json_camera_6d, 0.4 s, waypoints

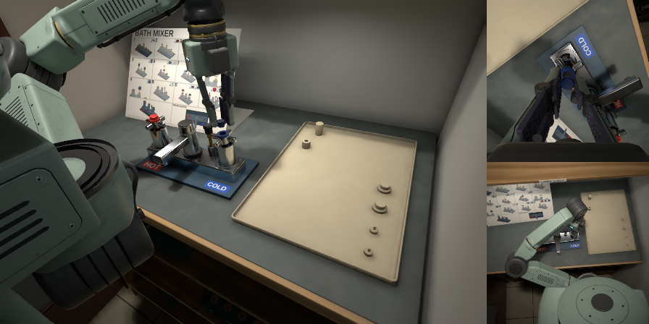R -48 -94 543, 8 80 59, -89 33 -32, 18. Base. Camera 403, -9 -80 -59
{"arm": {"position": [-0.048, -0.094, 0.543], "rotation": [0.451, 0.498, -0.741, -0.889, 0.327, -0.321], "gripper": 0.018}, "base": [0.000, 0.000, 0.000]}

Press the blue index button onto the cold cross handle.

{"arm": {"position": [-0.046, -0.085, 0.549], "rotation": [0.451, 0.498, -0.741, -0.889, 0.328, -0.320], "gripper": 0.010}, "base": [0.000, 0.000, 0.000]}
